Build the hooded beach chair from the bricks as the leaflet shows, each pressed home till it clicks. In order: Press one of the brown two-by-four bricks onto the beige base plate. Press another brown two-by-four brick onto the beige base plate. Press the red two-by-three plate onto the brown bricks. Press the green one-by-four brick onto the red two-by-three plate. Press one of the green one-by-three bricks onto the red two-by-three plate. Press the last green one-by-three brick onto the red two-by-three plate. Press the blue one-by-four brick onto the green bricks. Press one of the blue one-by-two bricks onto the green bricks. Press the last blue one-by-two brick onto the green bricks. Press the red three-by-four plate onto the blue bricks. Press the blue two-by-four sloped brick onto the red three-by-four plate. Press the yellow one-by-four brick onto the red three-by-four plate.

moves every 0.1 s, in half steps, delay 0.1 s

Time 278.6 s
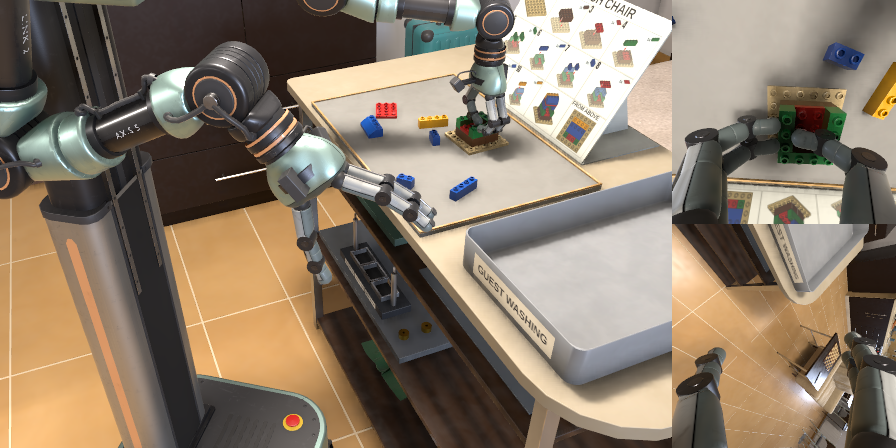C536 R505619400561577483577437488126t500425646i512574647m488574647e397600428 L568667555501600501460500592010t500516628i512489629m488489630e490591559

Lt500495499i500503499m500502499
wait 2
Lt500497499i500502499m500502499
Lt500499500i500501500m500501500
Lt500501500i500499500m500499500
L497500500t500503500i500498500m500498500
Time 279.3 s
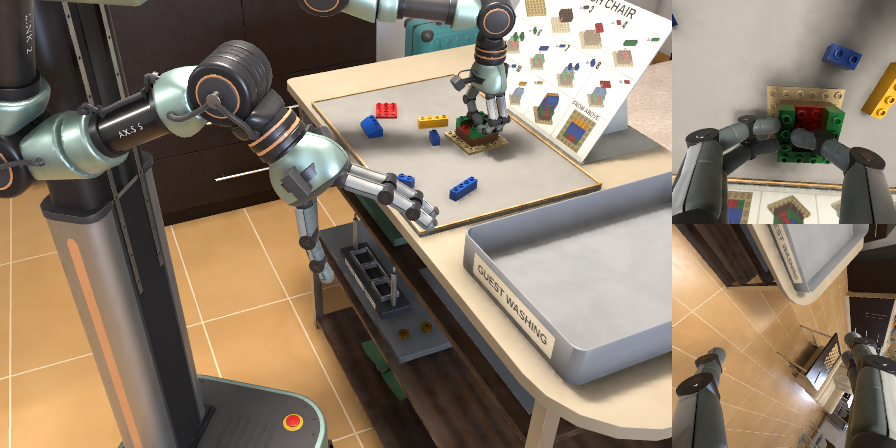C536 R505618400561577483577437488126t500425646i512574647m488574647e397600428 L568667555500600500460500592010t500516629i512488630m488488630e490591559

Lt500504500i500496500m500496500
Lt500504500i500496500m500496500
Lt500501500i500496500m500496500
hold
L497496500
L497486500
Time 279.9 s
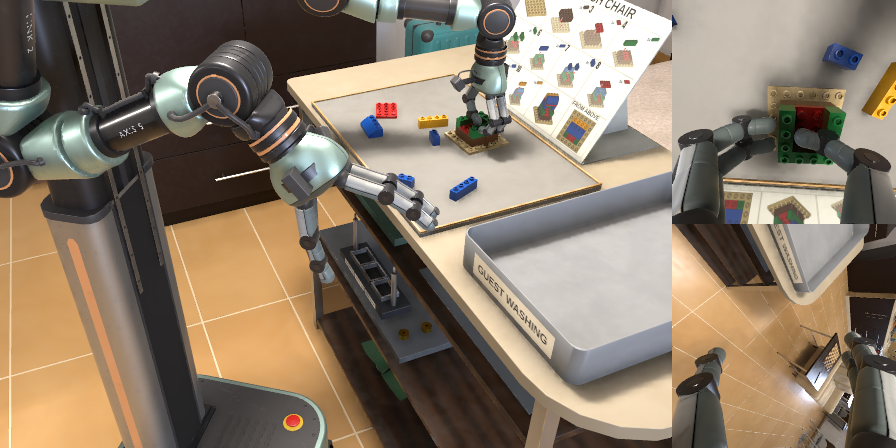C536 R505618400561577483577437488126t500425646i512574647m488574647e397600428 L568667555500600500460500592018t500519629i512484630m488484630e490591559

L498476497
L492468479500496500500
L484466457500492500500
L474478425500488500500
L463492401500482500500
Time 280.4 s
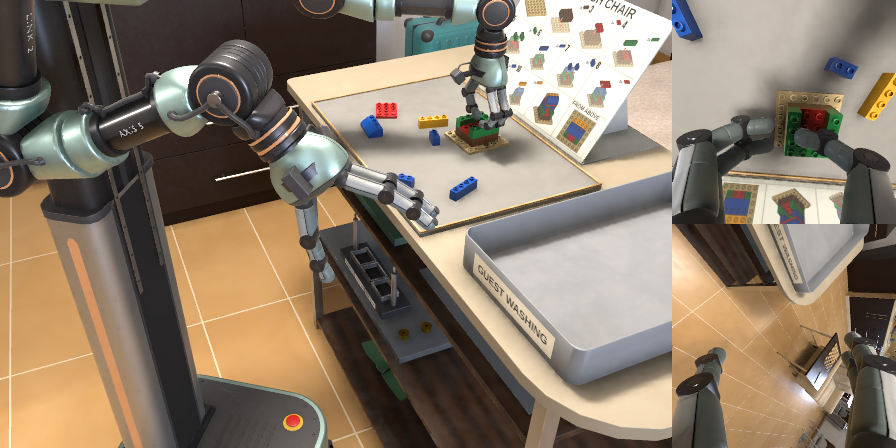C536 R505618400561577483577437489126t500425646i512574647m488574647e397600428 L566661551500600500457500590019t500519629i512483630m488483630e487593559

L461500390500478500500
L461506395500476500500
L466508404500476500500
L470508418500478500500
L476508436500480500500
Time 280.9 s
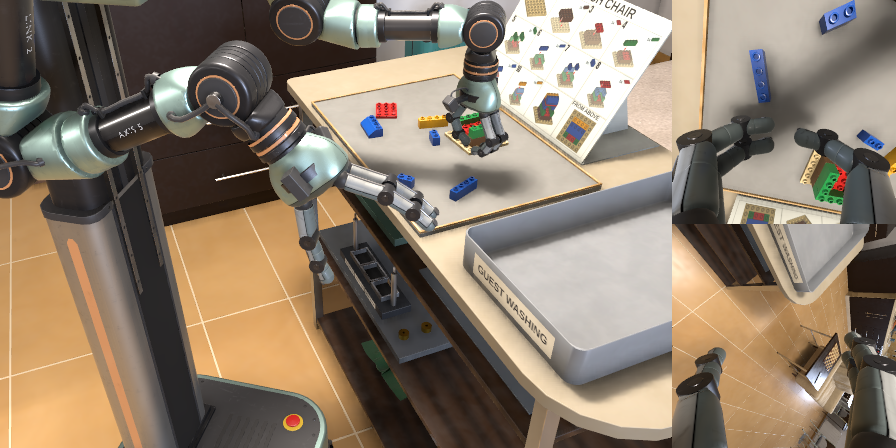C536 R505618400561577483577437488126t500425646i512574647m488574647e397600428 L557661523500600500440500580019t500519629i512483630m488483630e479599541

L481510450500484500500
L487514472500490500500
L493514487
L498508497
hold
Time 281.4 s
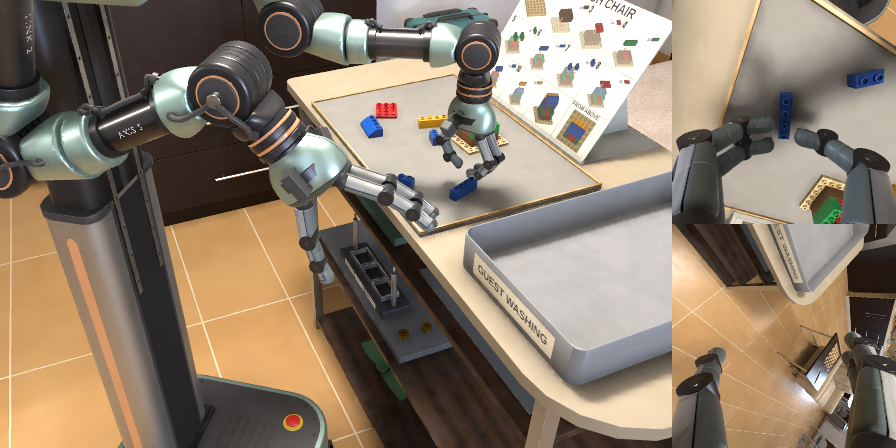C536 R505618400561577483577437488126t500425646i512574647m488574647e397600428 L553665512500600501430499572019t500519629i512483630m488483630e476600532

hold
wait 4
L498500501
hold
hold
hold
